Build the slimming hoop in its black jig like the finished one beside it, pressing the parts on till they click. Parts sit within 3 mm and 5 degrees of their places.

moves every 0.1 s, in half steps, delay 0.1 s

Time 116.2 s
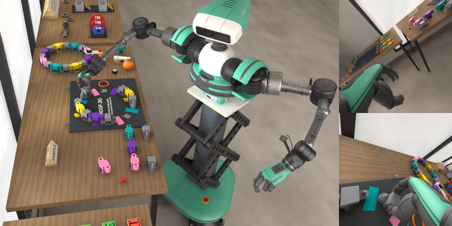C538 R404779654501600499416501553030t515523624i524569626m506569625r490543556l478541551e479706704 L617761477498600501595501532044t516483624i524424625m507423625r490460566l479461560e680693552

R500508500
hold
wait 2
R499502502
Rt501517496i499491498m500492498
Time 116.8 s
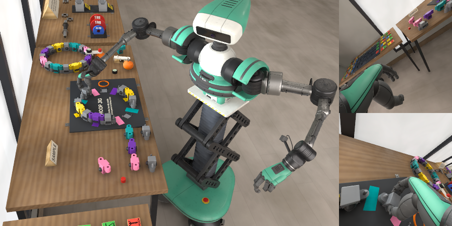C538 R404780654501600499416501554030t515523624i524568626m506568625r490543556l478541551e478706703 L617761477498600501595501532044t516483624i524424625m507423625r490460566l479461560e680693552

R500500500t500506499i500497499m500497499
Rt500499500i500501500m500501500
Rt500499500i500501500m500501500
Rt500499500i500502500m500502500
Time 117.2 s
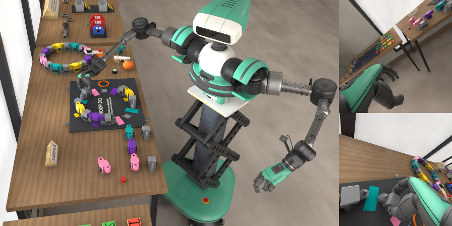C538 R404780654501600499416501554034t515520624i524569626m506570625r490543556l478541551e478706703 L617761477498600501595501532044t516483624i524424625m507423625r490460566l479461560e680693552

Rt500499500i500503500m500502500
Rt500495500i500507500m500506500r500499501l500499501
R499500502499500502500r500499502l501498503
Rt500498500r500498506l501498505
Rr500499504
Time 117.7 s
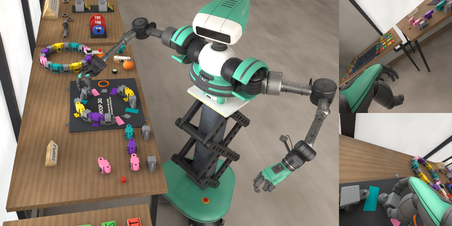C538 R404780654500600499416501554045t515516624i524576626m506575625r490542557l478540553e479706703 L617761477498600501595501532044t516483624i524424625m507423625r490460566l479461560e680693552

R501496498t500501500r500499507
R505474493r500499505l500500502
R515450484500498500500t500498500i499502500m500503500r500499503
R539444455500492500500t500497500i499503500m500504500r500500502l500500502
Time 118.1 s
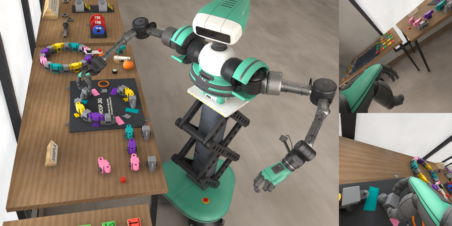C538 R405777653500600499416501554045t515517624i524577626m506576625r490540565l478539557e479706704 L617761477498600501595501532044t516483624i524424625m507423625r490460566l479461560e680693552

R562454425500486500500t500497500i500503500r500500501
R576474410501482498500m500502500l501500502
R581492403501482498500
R583500399501482498500
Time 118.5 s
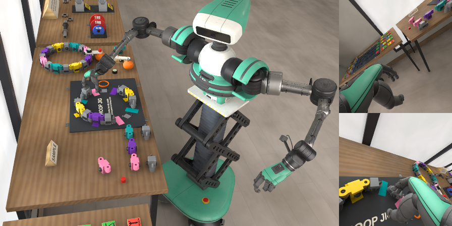C538 R418769637500600499410501545051t515514624i524580626m506580625r490540566l479539559e478705704 L617761477498600501595501532044t516483624i524424625m507423625r490460566l479461560e680693552

R583502399501482498500e470502452
R584502402500482500500e469500447
R584500402500482500500e468504434
R584500402501482498500e469510426
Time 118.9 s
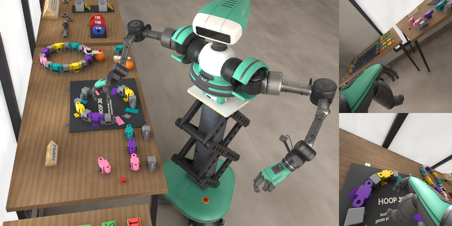C538 R436769616500600499405500532051t515514624i524580626m506580625r490540566l479539559e472706694 L617761477498600501595501532044t516483624i524424625m507423625r490460566l479461560e680693552

R582500401501482498500e471508416
R582500401500482500500e475508411
R582500401500482500500e480510402
R582500401500482500500e487514402
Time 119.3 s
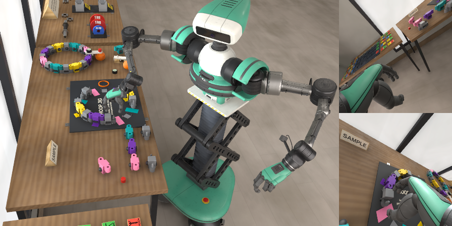C538 R453769595500600500402500520051t515514624i524580626m506580625r490540566l479539559e466707676 L617761477498600501595501532044t516483624i524424625m507423625r490460566l479461560e680693552

R582502401500482500500e494514399
R582500401500482500500e503508394
R582500401500482500500e510504392
R582500401498482499500
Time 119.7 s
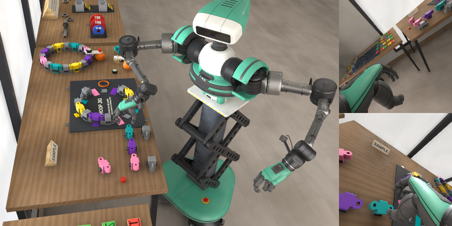C538 R471769574500600500400500507051t515514624i524580626m506580625r490540566l479539559e465710654 L617761477498600501595501532044t516483624i524424625m507423625r490460566l479461560e680693552

R582500401498480499500
R582500401500480500500
R582500401500482500500e546504400
R581502403498482499500e552500405
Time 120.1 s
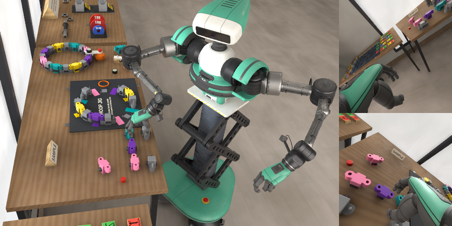C538 R489770552500600501400500493051t515514624i524580626m506580625r490540566l479539559e471712631 L617761477498600501595501532044t516483624i524424625m507423625r490460566l479461560e680693552

R577504408498484499500e557502415
R559516431498488499500e550508438
R537524454498492499500
R514520480
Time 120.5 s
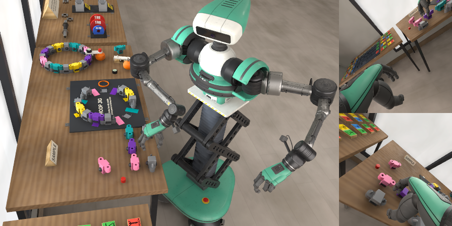C538 R503772535500600501401501483051t515514624i524580626m506580625r490540566l479539559e483713613 L617761476498600501595501532044t516483624i524424625m507423625r490460566l479461560e680693552

R504508495498498499500
hold
hold
hold
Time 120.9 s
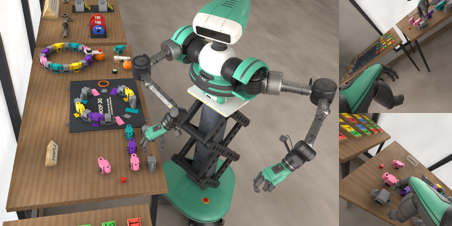C538 R504774534501600500402501481051t515514624i524580626m506580625r490540566l479539559e485714611 L617761477498600501595501532044t516483624i524424625m507423625r490460566l479461560e680693552

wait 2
R496514477499504502500
R493530457501506503500
R495540464
R497540481500502500500
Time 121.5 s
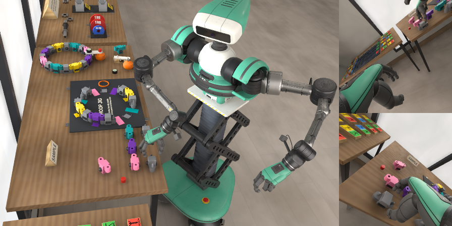C538 R504777529500600500401500484052t515514624i524580626m506580625r490540566l479539559e489716608 L617761477498600501595501532044t516483624i524424625m507423625r490460566l479461560e680693552

R498526495
hold
hold
Rt500503500i500497500m500497500
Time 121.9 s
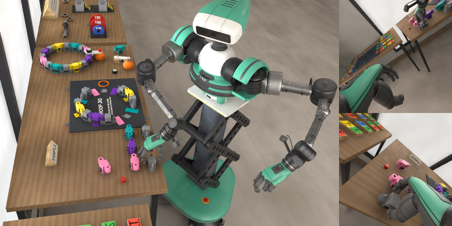C538 R503782527500600501401500485052t515514624i524580626m506580625r490540566l479539559e491718606 L617761477498600501595501532044t516483624i524424625m507423625r490460566l479461560e680693552

Rt500509500i500491500m500492500
Rt500512500i500488500m500488500
Rt500511500i500487500m500488500
Rt500511500i500488500m500488500
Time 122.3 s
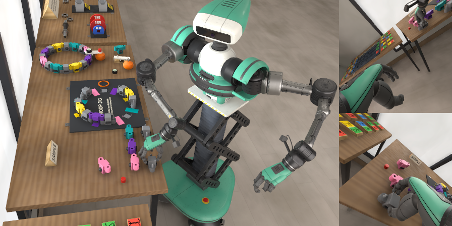C538 R503782527500600500401500484036t515521625i524572626m506573625r490540566l479539559e491718606 L617761476498600501595501532044t516483624i524424625m507423625r490460566l479461560e680693552

Rt501504499i499497499m500499499
Rt502515496i498495497m500497497r500500497l500500498
Rt503524492i498492496m499493495
Rt503524493i499489497m499491496r500500497l501500497
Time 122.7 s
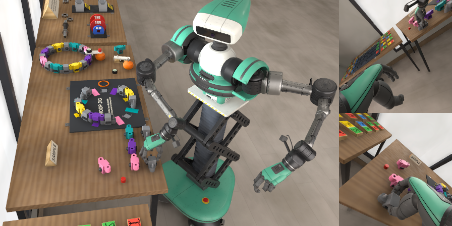C538 R503782527500600500401500484031t515523625i524569626m506570625r490540565l479539558e491718606 L617761477498600501595501532044t516483624i524424625m507423625r490460566l479461560e680693552

Rt502523493i499486496m500488496r500500497
Rt502522494r500500497l501501497
Ri498486497r500500497
Rr500500497l500500498
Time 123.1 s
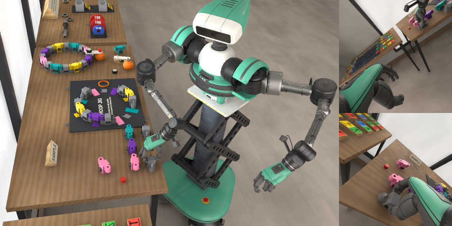C538 R503782527500600500401500485030t515524624i524569625m507569625r490540561l479539556e491718606 L617761477498600501595501532044t516483624i524424625m507423625r490460566l479461560e680693552

R500494500l500500498
R500474500t502523493r500501497l500500498
R499450504
R490426520500494500500e467460519
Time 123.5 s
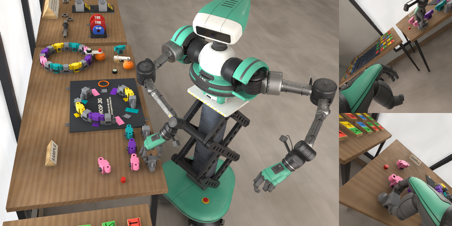C538 R503779527500600500401500484030t515524624i524569626m507569625r491541558l479540552e490716607 L617761476498600501595501532044t516483624i524424625m507423625r490460566l479461560e680693552

R478414541500486500500r499501499l500501499e447450542
R459434572500476500500e427462577
R447462597500468500500e416474611
R441488612503464499500m499489497r500502499l500501499e420482632
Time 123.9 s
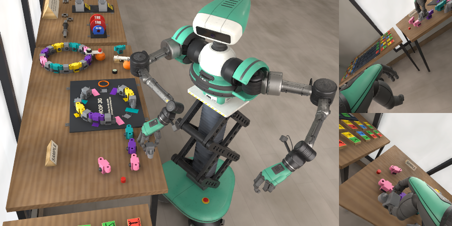C538 R497764538499600500404499472030t515523624i524569626m507569625r490542557l479541551e476708622 L617761476498600501595501532044t516483624i524424625m507423625r490460566l479461560e680693552

R441496612503464499500e436486642
R440498610501464498500e450484654
R442502610501462498500e468486664
R442500610501462498500
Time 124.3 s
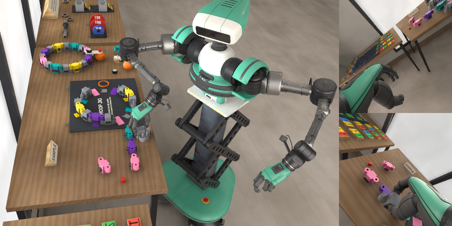C538 R486763558500600500413500451030t515524624i524569626m506569625r490543556l478542551e466706645 L617761477498600501595501532044t516483624i524424625m507423625r490460566l479461560e680693552

R442498610501464498500
R442500610503464499500
R442498610500464500500
R440498610500464500500
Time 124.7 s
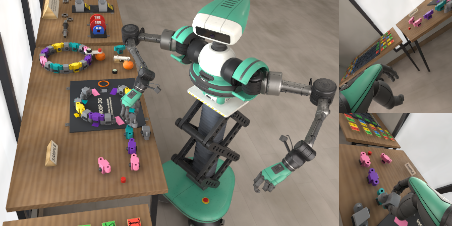C538 R472764584500600501432500426030t515524624i524569626m506569625r490543556l478542551e470704690 L617761477498600501595501532044t516483624i524424625m507423625r490460566l479461560e680694552

R440498610500464500500
R441498608501464498500
R438498609500464500500
R438498609500464500500
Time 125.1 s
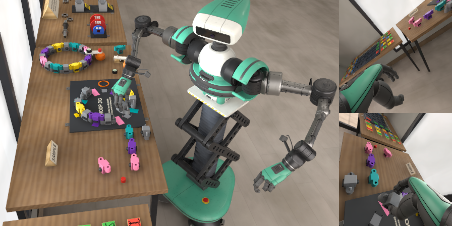C538 R459763607500600501454501411030t515524624i524569626m506569625r490543556l478542551e488703714 L617761477498600501595501532044t516483624i524424625m507423625r490460566l479461560e680694552

R438498609500462500500e561500552
R441498608500462500500e547508533
R441498608500462500500e532510521
R441500608502462501500
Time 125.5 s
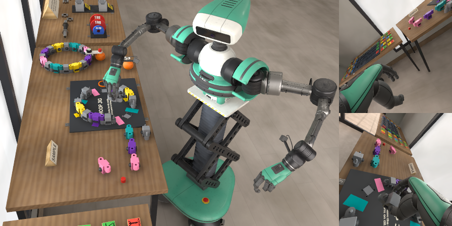C538 R448763628500600501475501403030t515524624i524569626m506569625r490543556l478542551e497704721 L617761477498600501595501532044t516483624i524424625m507423625r490460566l479461560e680693552

R441498608502462501500
R441498608500462500500
R439502605499462502500
R445522597501466503500
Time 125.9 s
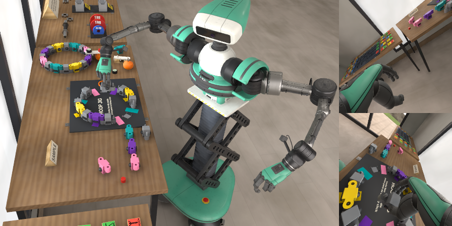C538 R435763651499600501502501400030t515524624i524569626m506569625r490543556l478542551e499704723 L617761477498600501595501532044t516483624i524424625m507423625r490460566l479461560e680693552

R455544581502472501500
R475556548503482499500
R489554517
R499534504
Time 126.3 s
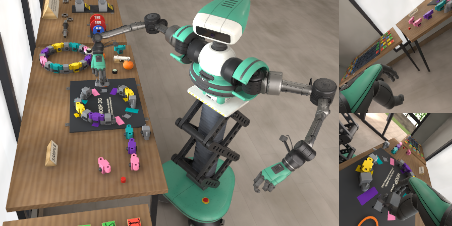C538 R426771668499600501521501402030t515524624i524569626m506569625r490543556l478542551e494704719 L617761477498600501595501532044t516483624i524424625m507423625r490460566l479461560e680693552

R500512500
hold
hold
hold
